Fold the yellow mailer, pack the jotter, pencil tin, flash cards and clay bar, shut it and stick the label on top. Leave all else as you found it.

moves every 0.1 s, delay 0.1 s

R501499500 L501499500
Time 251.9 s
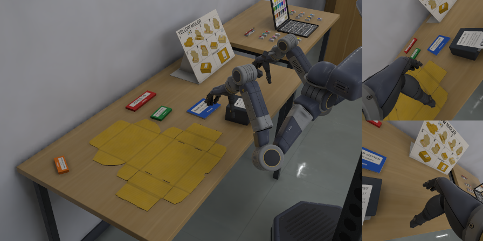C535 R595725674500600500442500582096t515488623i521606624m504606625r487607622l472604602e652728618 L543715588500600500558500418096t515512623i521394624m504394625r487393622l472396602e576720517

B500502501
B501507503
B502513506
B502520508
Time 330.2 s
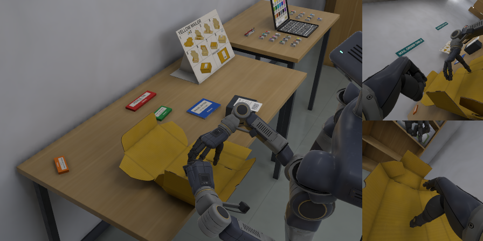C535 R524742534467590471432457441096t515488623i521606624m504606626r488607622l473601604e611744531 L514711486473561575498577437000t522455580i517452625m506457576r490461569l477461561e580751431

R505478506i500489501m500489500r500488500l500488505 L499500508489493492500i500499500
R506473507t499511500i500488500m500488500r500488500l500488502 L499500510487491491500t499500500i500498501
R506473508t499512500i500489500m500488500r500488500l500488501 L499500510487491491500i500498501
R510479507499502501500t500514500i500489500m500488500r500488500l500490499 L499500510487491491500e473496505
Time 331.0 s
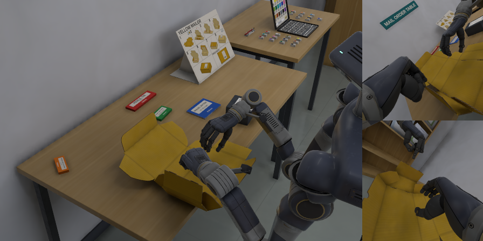C535 R532728539464588469429453448040t515521625i521576626m504576625r488576622l473572609e610743533 L512712493479588542533547418000t521456580i517452624m506456575r490460566l478461559e562748435

R525506503494507501500t501508498i500495499m500498499r500495500l500499500 L499501512487491491500i500501500
R525506503493507501500t500501500i500496500m500497500l500498500 L502508519490494493500
R525505503493508500500t501507498i500495499m500497499r500497500 L507515528494496496500i500501500
R525505502494508500500t502519494i500488497m500493498r500498500 L511520535497498498500
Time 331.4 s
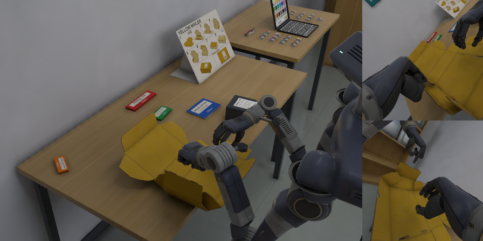C535 R543730541459584465424447462029t515526624i521569625m504571625r488570622l472570609e620748528 L512715500486596524547527416000t521456580i517452624m506456575r490460566l478461559e551743442

R525505502494508501500t500501500i500499500m500500501 L514523540i500499500
R525505503494508501500t500509498i500495499m500498500 L515525542
R525506503494507501500t499489503i500505501m500500501 L514526541i500499500
R525506503493507501500i500503501 L510530528
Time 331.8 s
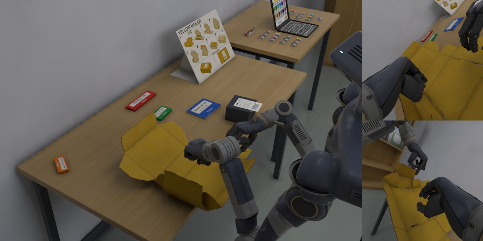C535 R555733543453580462421443479015t516535622i521563624m504567625r488568622l472570609e634751519 L518727521487597521548525416000t521456580i518454624m506456575r490460566l478461559e558745445

R524505503493508500500 L505535513i500498501
R524505502494508500500 L502537503i500498501
R525506501494508501500 L501538500
R525506502494508501500 L500539499
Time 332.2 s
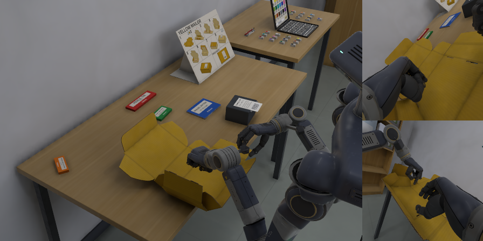C535 R565735544448576461419441493026t515526624i521567625m504567625r488568622l472570609e642751513 L519742524487597522548525416000t521456580i518453624m506456575r490460566l478461559e565748440

R525505503494507501500 L500538499
R524505503494507501500 L500528499
R524506502494508500500 L500516499
R525506502494508500500 L500511499
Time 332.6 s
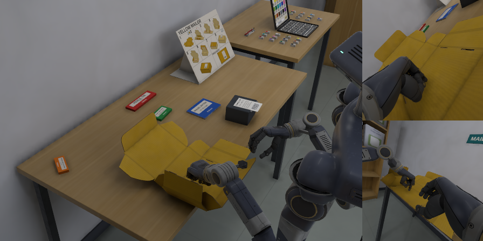C535 R575737546442571460420440508026t515526624i521567625m504567625r488568622l472570609e650749503 L519756524487597522548525416000t521456580i518452624m506456575r490460566l478461559e573750434

R524505502494507501500 L501510499
R515503501496504501500 L501509499i499499500
hold
hold
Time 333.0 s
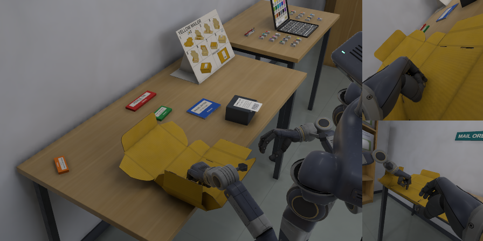C535 R583739546438568461422440519026t515526624i521567625m504567625r488568622l472570609e655746495 L519757524486596524548527417000t521456580i517453624m506456575r490460566l478461559e575750432

R499501500500500499500 Li499498501
hold
R499501500
R490509506
